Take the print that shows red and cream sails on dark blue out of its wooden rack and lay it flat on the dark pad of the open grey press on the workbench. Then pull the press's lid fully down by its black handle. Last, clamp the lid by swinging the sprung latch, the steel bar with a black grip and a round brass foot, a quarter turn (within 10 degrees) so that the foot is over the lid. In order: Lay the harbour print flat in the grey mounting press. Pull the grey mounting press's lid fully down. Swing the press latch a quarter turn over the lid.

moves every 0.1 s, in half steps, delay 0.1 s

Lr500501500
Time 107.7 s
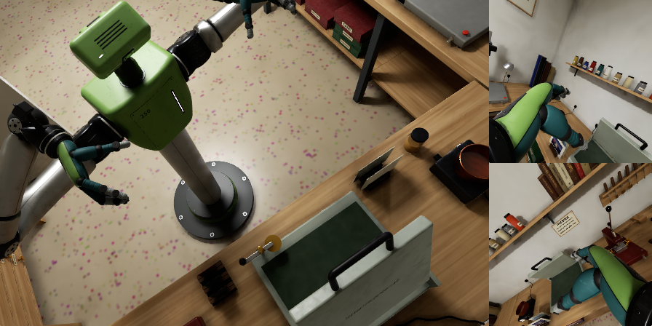C565 R418647314593534509506511401096t515488623i521606624m504606625r487607622l472604602e326679284 L498648410539535415410534473096t515512623i521394624m504394625r487393622l472396602e498690500

L503504497502500499500m500501500
L510512494504502499500
L522524489510504497500t500497501i500501501r500502500l500502501
L535538483516506494500t500489503i500506502m500503501r500505500l500504502
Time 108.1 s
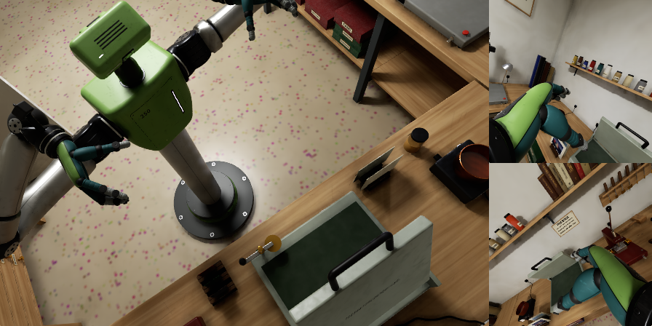C565 R418647314593534509506511401096t515488623i521606624m504606625r487607622l472604602e326679284 L500650409538537415410535475096t515512623i521394624m504395625r487394622l472396602e498690501

L546550477522510495500t500496501i500505501m500505500l500503502
L553558473526512494500t500494501i500507501m500503500r500505500l500504502
L556562473526510491500t500487502i500510501m500504500
L556562473526510491500t500499500i500497499m500503500r500503500l501500500
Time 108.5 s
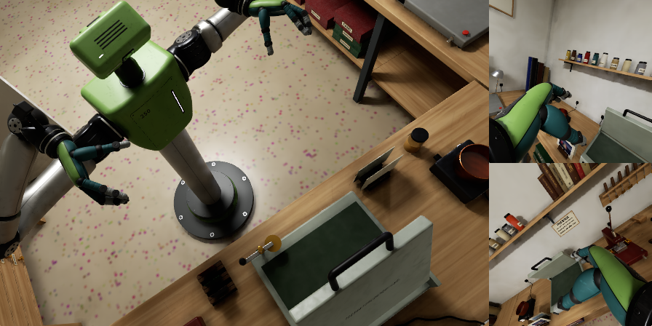C565 R418647314593534509506511401096t515488623i521606624m504606625r487607622l472604602e326679284 L511664403534551421411544490082t515501626i521408628m504399626r488401622l472402605e493698507

L556562470528512492500t500501499m500504500r500504500l500499500
L556562470528512492500i500492497m500504500l500501500
L556564470529512491500t500500499i500501498m500504500r500505500l500503502
L556564470529512491500t500498499m500505500r500504500l500505502
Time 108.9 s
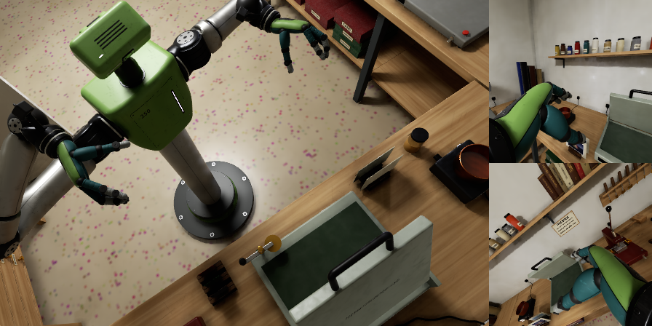C565 R418647314593534509506511401096t515488623i521606624m504606625r487607622l472604602e326679284 L524678397531565431414550508082t515501625i521405627m504404626r488405622l473404606e493701508

L558562469529512491500t500497500i500504498m500505500r500505500l500505502
L558562469529512491500t500496500i500500499m500505500r500504500l500502501
L556562470526512491500t500495500i500503500m500505500r500505500l500505502
L555564472528512492500i500504500m500505500r500504500l500505501
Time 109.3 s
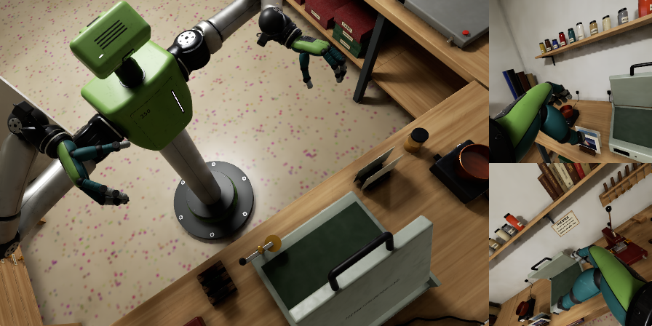C565 R418647314593534509506511401096t515488623i521606624m504606625r487607622l472604602e326679284 L536692391529577443419552528072t515497625i521409626m504411626r488411621l472408608e496702505

L555564469529512491500t500496500m500505500r500505500l500504501
L555564469529512491500t500496500i500504500m500505500r500504500l500504500e524500469
L555564469529512491500t500496500i500504500m500505500r500505500l500505500e524498466
L553562470528510489500t500495500i500505500m500505500r500504500l500505500
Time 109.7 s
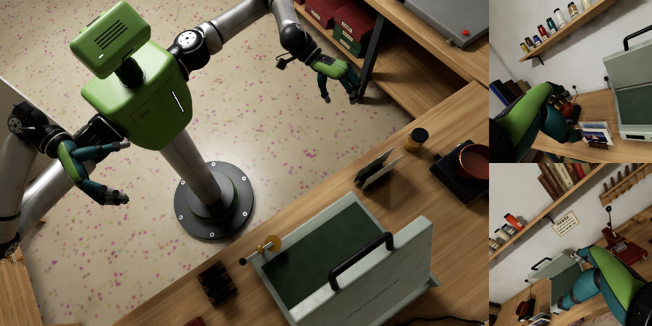C565 R418647314593534509506511401096t515488623i521606624m504606625r487607622l472604602e326679284 L548707385530586458426548547061t515492624i521415626m504417626r488417622l473415609e501702498

L553566470526510491500t500496500i500504500m500505500r500505500l500505500
L555566469526512491500t500495500i500504500m500504500r500504500
L555566469528512492500t500496500i500505500m500505500r500505500l500505500
L552566469528512492500t500495500i500505500m500504500r500504500
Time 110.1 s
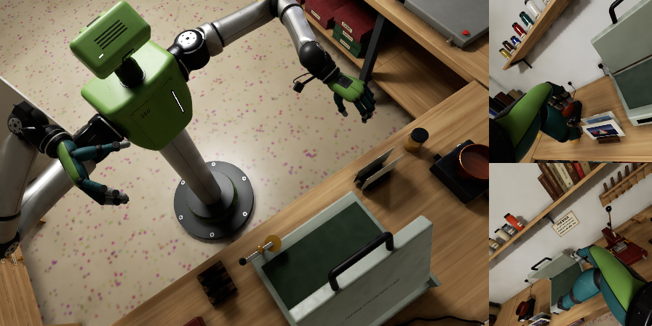C565 R418647314593534509506511401096t515488623i521606624m504606625r487607622l472604602e326679284 L560722378533591474434542562050t515486624i521420626m504423626r488423622l472421609e507704488

L553568470526510491500t500496500i500505500m500505500r500505500l500505500
L553568470526510491500t500495500i500505500m500504500r500504500
L552568472525510492500t500496500i500506500m500505500r500505500l500505500e520504446
L551572470525510492500t500495500i500506500m500504500r500504500l500504500
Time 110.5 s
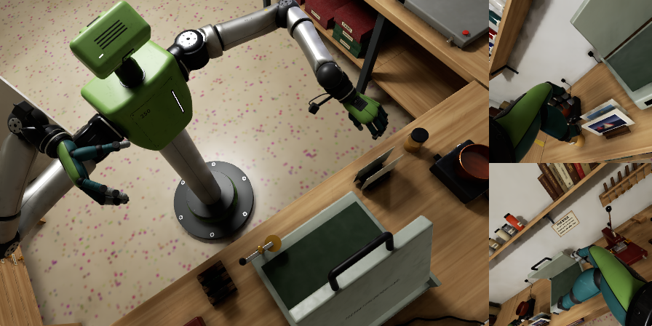C565 R418647314593534509506511401096t515488623i521606624m504606625r487607622l472604602e326679284 L571735373536592488441533574040t515482625i521426626m504428626r488428622l472426609e511705480

L548568473522510492500t500495500i500506500m500505500r500504500l500504500
L540568476520510493500t500495500i500505500r500503500l500503500
L531554484516506494500t500495500r500503500
L519536489510504497500t500496499i500503499m500502499
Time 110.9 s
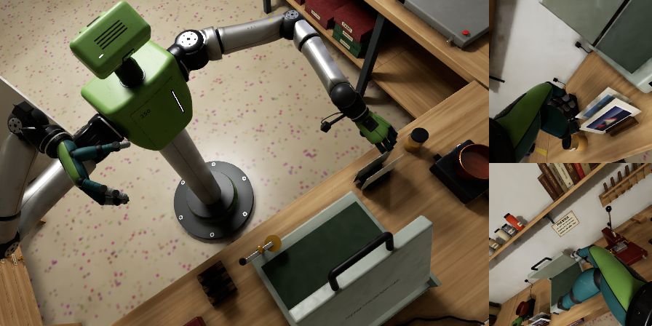C565 R418647314593534509506511401096t515488623i521606624m504606625r487607622l472604602e326679284 L580750368541591501448523582028t515476625i520433626m504433626r488433622l472430609e515708468

L510518494t500491498i500505499m500503499l500501500
Lt500498500i501500500m499500500
Lt500498500i500501500m500501500
Lt499503501i500498500m500499500
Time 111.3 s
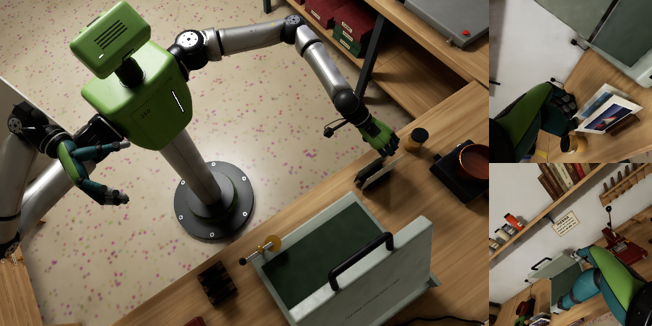C565 R418647314593534509506511401096t515488623i521606624m504606625r487607622l472604602e326679284 L582753367542591503449521584020t515471624i521436625m504435625r488434622l472432609e516709464

Lm500499500
L500506500502500499500
L502514499
L502532496500502500500
L502548496
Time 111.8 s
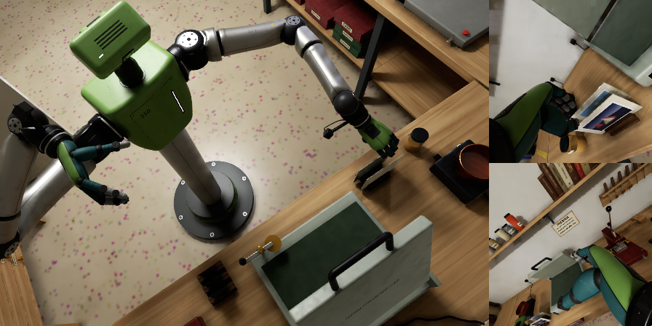C565 R418647314593534509506511401096t515488623i521606624m504606625r487607622l472604602e326679284 L583755367542591503450521584023t515472624i521435625m504434625r488434622l472432609e516710464

L500554497
L500550497e500514494
L499540498
L500528500t500499500i500499500l500501500
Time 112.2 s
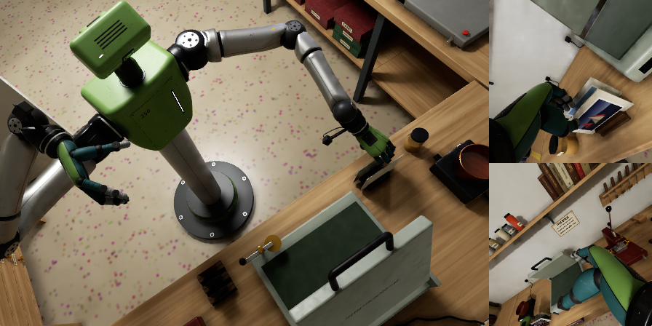C565 R418647314593534509506511401096t515488623i521606624m504606625r487607622l472604602e326679284 L583767366542591503450521584023t515472624i521435625m504434625r488434622l472432609e516714462

L501518502501500502500t500495500i500503500m500505500r500505500l500505500
L502506499504502502500l500505500
L500502497508504503500t500495500m500505500r500505500l500506500
L502500496511506507500t500496500i500503500m500505500r500505500l500506500
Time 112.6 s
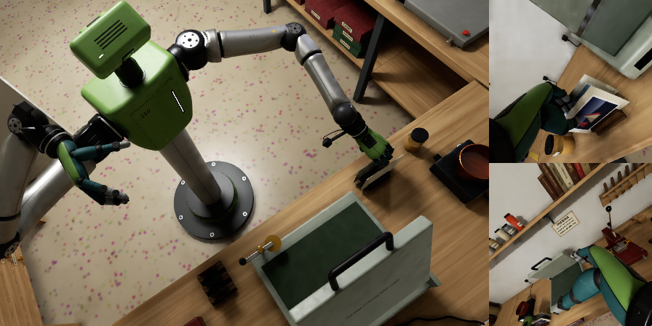C565 R418647314593534509506511401096t515488623i521606624m504606625r487607622l472604602e326679284 L583770366541591504451518585015t515468624i521437625m504438625r488438622l472436609e516715461

L503498495512508508500t500496500i500503500m500505500r500505500l500506500
L503498495514508507500t500496500i500503500m500505500r500505500l501506500
L502500496512508505500t500495500i500504500m500505500r500505500l501506500
L500500497507506505500t500495500m500505500r500505500
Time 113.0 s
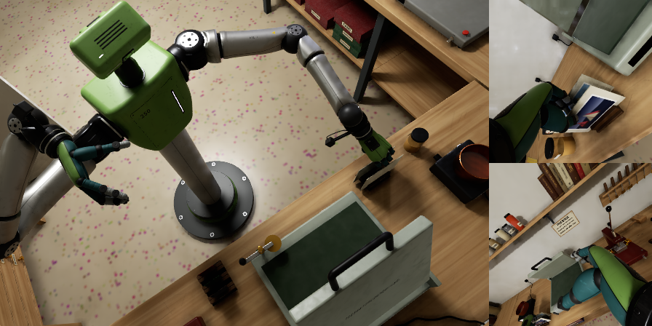C565 R418647314593534509506511401096t515488623i521606624m504606625r487607622l472604602e326679284 L583770365537592511456507589004t515462624i521441625m504445625r488445622l473445609e517712456

L500500500t500495500i500504500m500504500r500504500
L500500500503500500500t500500499i500504501m500501500
Lt500500499i500504500r500501500
L502500499500500500500i500505500
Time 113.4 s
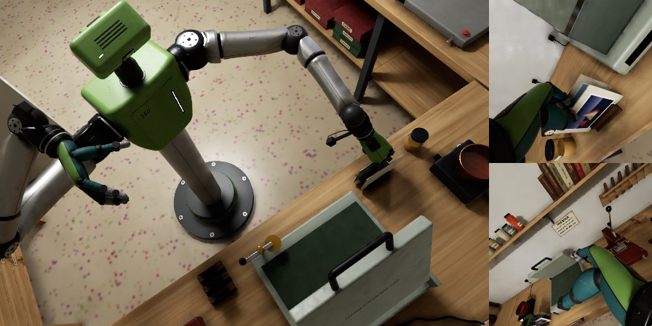C565 R418647314593534509506511401096t515488623i521606624m504606625r487607622l472604602e326679284 L583769365536592513456504590000t515462624i521446626m504447626r488448622l473447609e517712455

Lt501491498i500503498m500503499r500501499l500503500
L500500500t501484495i500505497m501505498r500502499
L500492500t502480493i500507496m501505497
L500480500
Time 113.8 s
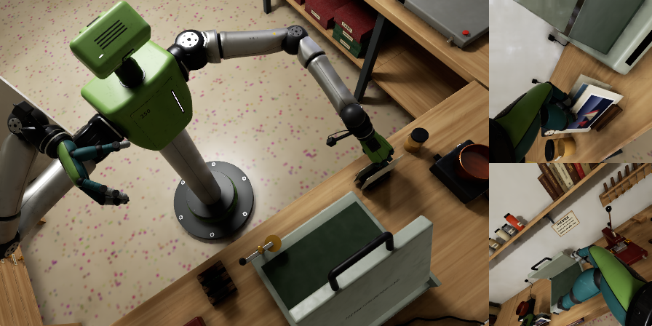C565 R418647314593534509506511401096t515488623i521606624m504606625r487607622l472604602e326679284 L583769365536593513457504590000t515459624i521446625m504448626r487448622l473450609e517712455

L500462500i499508497m500506497r501503499e501478502
L499444498500498500500t501483494
L496424498498494504500r501504498
L487410498495488507500
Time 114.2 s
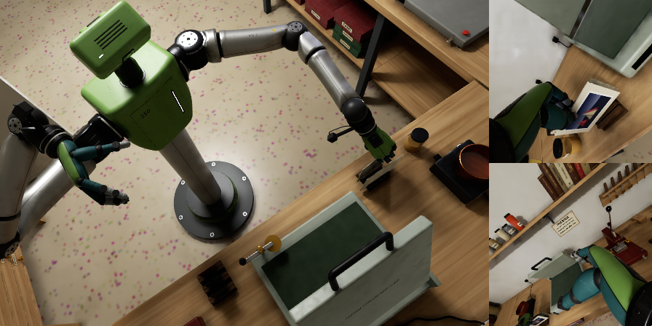C565 R418647314593534509506511401096t515488623i521606624m504606625r487607622l472604602e326679284 L583760365535593513456505589000t516458624i521445625m504448625r488450621l473450609e517708456

L482408494493482511500i499510496r500501499
L477418488492478512500
L476440481490474516500e500470482
L475464477489470518500
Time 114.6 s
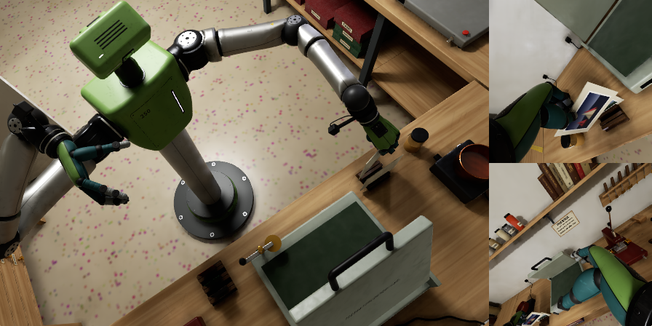C565 R418647314593534509506511401096t515488623i521606624m504606625r487607622l472604602e326679284 L578740363524596511441505580000t516458624i521445625m504448625r488450621l473450609e517700454

L477480473489468518500
L478490471489468518500
L478494471489468518500
L481498474489470518500
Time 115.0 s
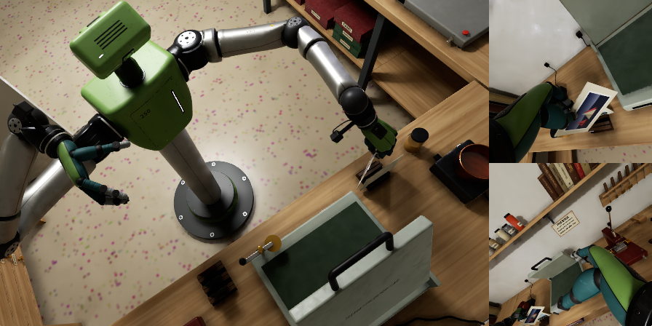C565 R418647314593534509506511401096t515488623i521606624m504606625r487607622l472604602e326679284 L573738357510599507424503565000t516458624i521445625m504448625r488450621l473450609e517699450

L482500476487470519500
L482500476487468519500r499500500
L482500476489468518500
L482504476489470518500e498494476
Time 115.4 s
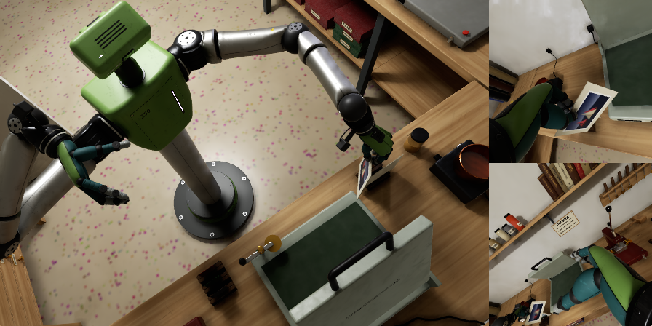C565 R418647314593534509506511401096t515488623i521606624m504606625r487607622l472604602e326679284 L568737351494600497410496543000t516458624i521445625m504448625r487450621l473450609e517699442

L482504479489470518500
L483504480489468518500
L485506479489470518500t500484494r501501500
L485506479487470519500
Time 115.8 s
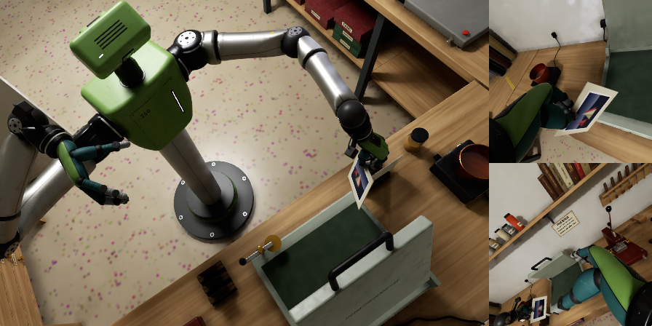C565 R418647314593534509506511401096t515488623i521606624m504606625r487607622l472604602e326679284 L564738346484598487404487524000t516458624i521445625m504448625r487450621l473450609e517698439

L483506480489470518500
L483506480489468518500
L483506480489468518500
L483506480487470519500
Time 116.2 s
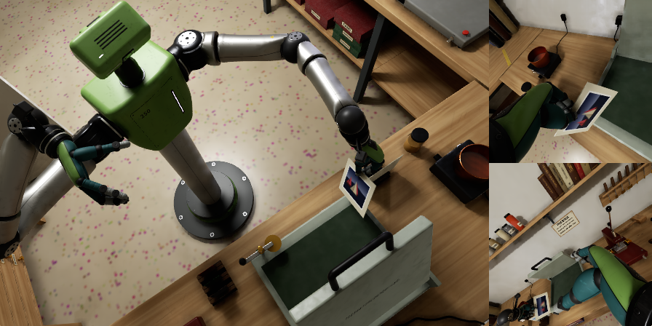C565 R418647314593534509506511401096t515488623i521606624m504606625r487607622l472604602e326679284 L560740341475593473403475503000t515458624i520445625m504448625r488450621l473450609e517700435

L484506482487470519500
L483508480489468518500
L482508479489468518500e497502487
L483508480489470518500
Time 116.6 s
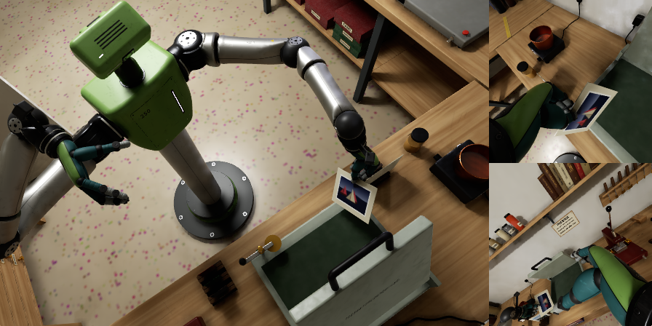C565 R418647314593534509506511401096t515488623i521606624m504606625r487607622l472604602e326679284 L556741336471585457410460481000t515458624i520445625m504448625r488450621l473450609e516702432

L483508480487470519500
L483508480487470519500
L482508479489470518500
L479510478489468518500
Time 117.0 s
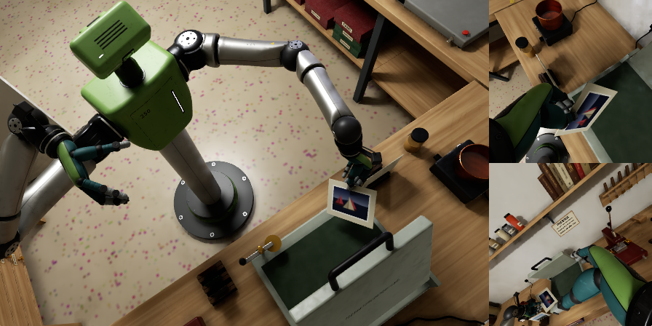C565 R418647314593534509506511401096t515488623i521606624m504606625r487607622l472604602e326679284 L552742331472577442423446466000t515458624i520445625m504448625r488450621l473450609e516704430

L479510478489468518500
L481510477487470519500
L479510476487470519500
L478510474487468519500
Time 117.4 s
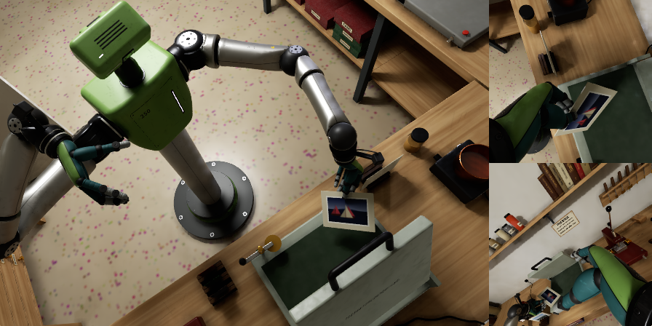C565 R418647314593534509506511401096t515488623i521606624m504606625r487607622l472604602e326679284 L548744325477567430441433455000t515458624i520445625m504448625r488450621l473450609e515707428

L475512474489468518500e497508490
L477514473489470518500
L477512470489470518500
L474514470487470519500
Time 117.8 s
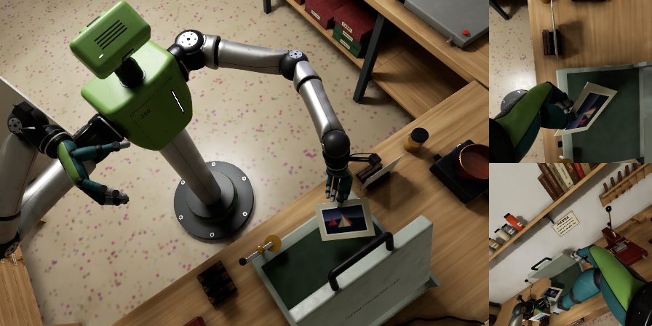C565 R418647314593534509506511401096t515488623i521606624m504606625r487607622l472604602e326679284 L543747319487558420462422450000t515458624i520445625m504448625r488450621l473450609e514710425

L471516467487470519500
L473520465489468518500
L473526460489468518500
L472532455487470516500e485536470
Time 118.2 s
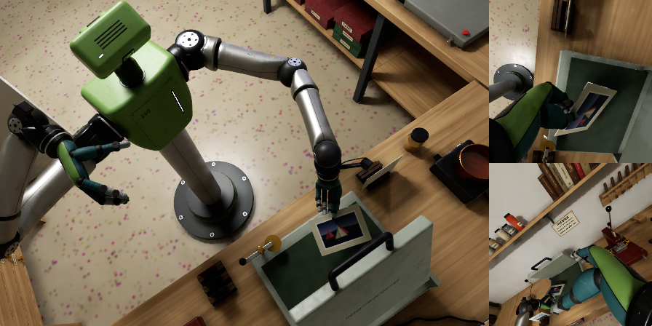C565 R418647314593534509506511401096t515488623i521606624m504606625r487607622l472604602e326679284 L537751310499549413486414451000t515458624i520445625m504448625r488450621l473450609e513715420

L474532457489476515500e471582459
L480532464492480512500e453614451
L487534472494482508500e444606450
L491530477495484507500e448578458
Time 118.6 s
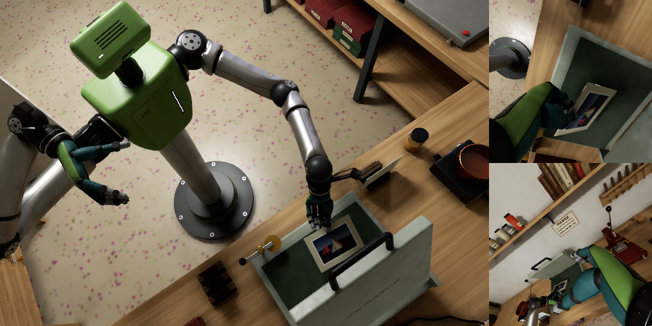C565 R418647314593534509506511401096t515488623i521606624m504606625r487607622l472604602e326679284 L533757302509544411502410456000t515458624i520445625m504448625r488450621l473450609e504734411

L492524481495488507500e457554465
L494516487495492504500e471532478
L498508494498496501500e487516490
Lt499485494r500502499
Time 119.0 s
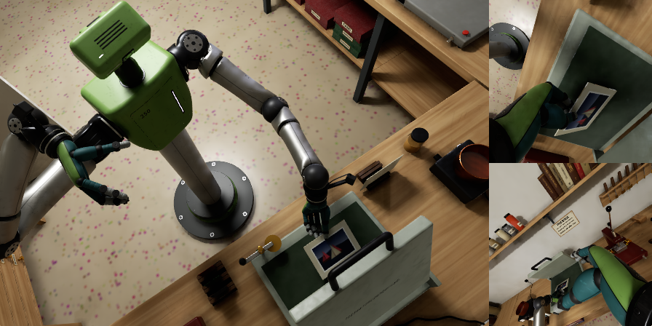C565 R418647314593534509506511401096t515488623i521606624m504606625r487607622l472604602e326679284 L532761299513542410508409459000t515458624i520445625m504448625r488450621l473450609e497742405

hold
hold
L498512501
L498526501504498502500
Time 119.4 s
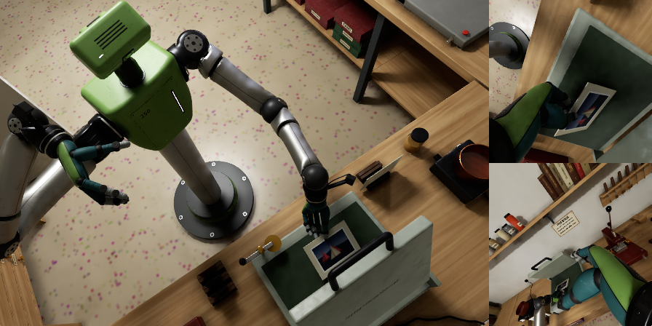C565 R418647314593534509506511401096t515488623i521606624m504606625r487607622l472604602e326679284 L532762299513542410508409459000t515458624i520445625m504448625r488451621l473450609e497743406

L498536501510498505500
L497538500513498510500
L499534498520498514500
L500528497527500519500t500488496i500507498m500505498r500502499
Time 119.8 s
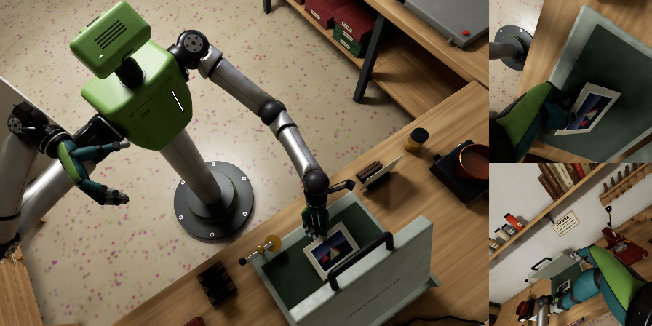C565 R418647314593534509506511401096t515488623i521606624m504606625r487607622l472604602e326679284 L531769299512550414513413452000t515459625i520446625m504448626r487449621l473450609e496743403

L500518497524500516500t500496499i500502500m500502499r500502499
L500512500519500513500t501500500i500499500m500501499r501502499
L500506500511500507500t501500500i500498500m501500499r501501499l500498500
L500500500t500498500i500500499m501502499r501502499l500501500
